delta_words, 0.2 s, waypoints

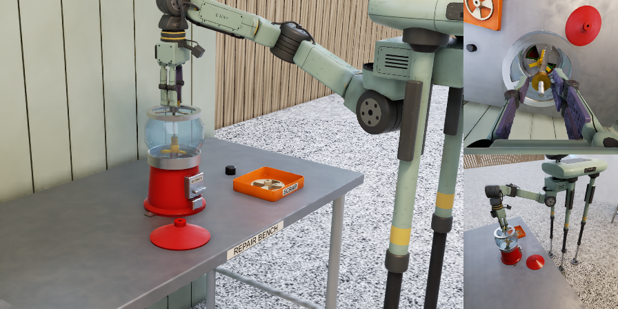R -145 343 1577, 0 100 0, -41 0 -91, 39. Base. Camera 645, 1 30 95, 100 -2 0

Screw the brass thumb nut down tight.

R right 0 ccw 13 close 39 B500500500
